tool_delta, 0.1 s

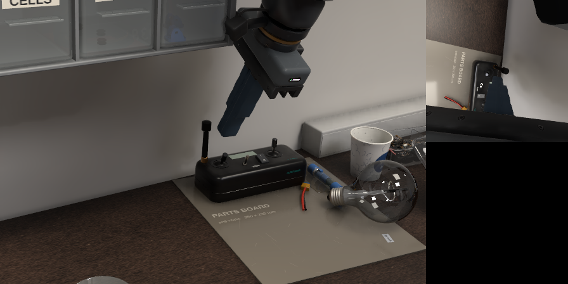R 48 405 939, -29 91 31, -44 -41 80, 0. Camera 1271, 3 42 91, 100 -6 0

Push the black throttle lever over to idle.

R500496458500500500540
